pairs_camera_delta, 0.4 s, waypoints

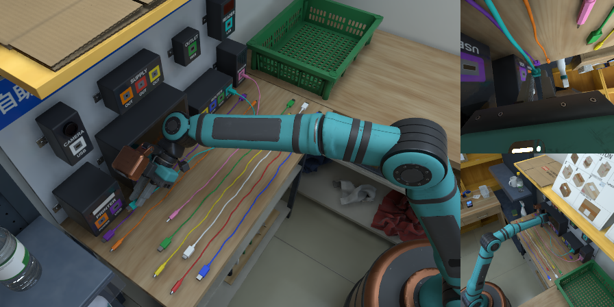R -250 123 977, -55 83 9, 73 53 -43, 16. Camera 906, 0 -63 -78

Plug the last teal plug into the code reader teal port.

position x=+71 y=-147 z=-17 rotation rx=+0.4 ry=+1.9 rz=+2.3 grip=-16
